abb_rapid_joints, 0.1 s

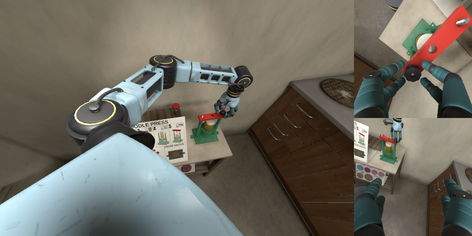R joints -1 59 29 110 -74 85 -154, 456 -336 453, 45 68 -58, 89 -33 31, 112, tips 19 -66 131, 19 66 131, -19 66 131, -19 -66 131. L joints 80 35 -89 76 -97 83 141, 555 188 248, 0 0 -100, -16 99 0, 30, tips 19 23 131, 19 -23 131, -19 -23 131, -19 23 131. Torso joints 863. Base. Head 49 54. Camera 102 53 753, 38 44 -81, 75 -66 0
T_ROB_R: MoveAbsJ [-0.8,59.0,29.0,110.1,-73.9,84.5,-153.6], vmax, fine, tool0;
T_ROB_R: g_MoveTo 111.7;
T_ROB_R: Set_thumb [18.6,-65.8,131.2];
T_ROB_R: Set_index [18.6,65.7,131.2];
T_ROB_R: Set_middle [-18.6,65.7,131.2];
T_ROB_R: Set_ring [-18.6,-65.7,131.2];
T_ROB_L: MoveAbsJ [79.7,34.5,-89.1,75.9,-97.4,83.1,140.9], vmax, fine, tool0;
T_ROB_L: g_MoveTo 30.2;
T_ROB_L: Set_thumb [18.5,23.3,131.0];
T_ROB_L: Set_index [18.6,-23.1,131.0];
T_ROB_L: Set_middle [-18.6,-22.8,130.9];
T_ROB_L: Set_ring [-18.6,22.8,130.7];
Set_torso [863.4];
Set_base [0.0,0.0,0.0];
Set_head [48.7,54.4];

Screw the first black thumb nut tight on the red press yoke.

T_ROB_L: MoveAbsJ [79.3,34.5,-88.2,76.0,-97.9,83.7,159.7], vmax, fine, tool0;
T_ROB_L: g_MoveTo 30.4;
T_ROB_L: Set_thumb [18.8,23.1,130.9];
T_ROB_L: Set_index [18.6,-23.2,131.0];
T_ROB_L: Set_ring [-18.6,22.9,130.6];
Set_head [48.5,54.4];
